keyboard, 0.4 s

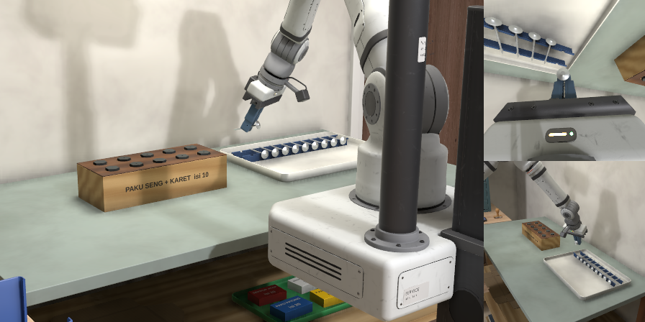R 14 414 1864, -42 88 23, -47 0 -88, 2. Base. Camera 506, 0 26 97, 100 0 0

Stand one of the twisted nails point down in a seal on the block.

> a3 r25 s8 k3 q14 l8 x2
